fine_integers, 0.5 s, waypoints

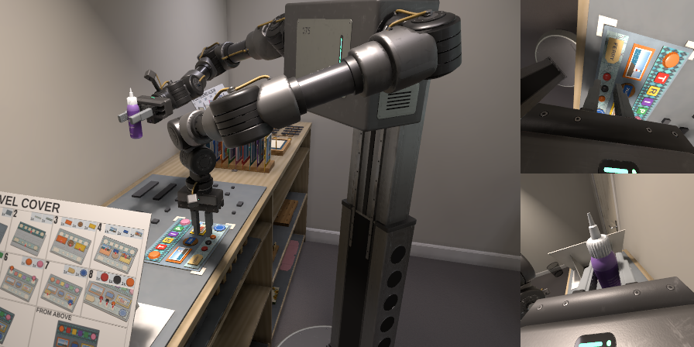R 555 -279 1214, 81 57 -14, 57 -82 0, 32. L 430 -82 934, 0 0 -100, 73 -69 0, 24. Base. Camera 703 786 1467, -42 -82 -38, -89 46 0
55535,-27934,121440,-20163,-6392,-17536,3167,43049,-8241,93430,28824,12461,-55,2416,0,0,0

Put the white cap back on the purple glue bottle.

55409,-28046,121463,-20160,-6397,-17543,0,43038,-8322,93486,28830,12456,-53,2416,-2,1,-1323
